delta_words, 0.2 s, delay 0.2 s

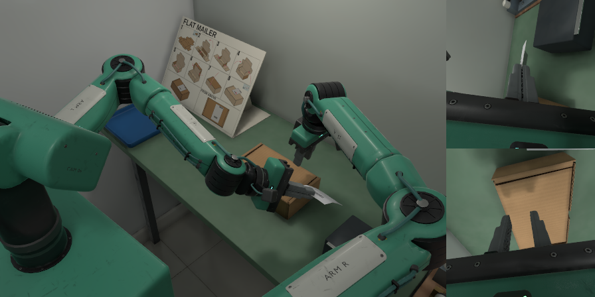R 191 687 764, -12 98 14, -75 1 -66, 29. L 178 661 614, 90 42 12, -36 87 -33, 0. Base. Camera 826, -2 65 76, 100 3 0

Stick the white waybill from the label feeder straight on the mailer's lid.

R right 0 L left 43 down 1 away 97 tipaway 0 close 1 B500500500
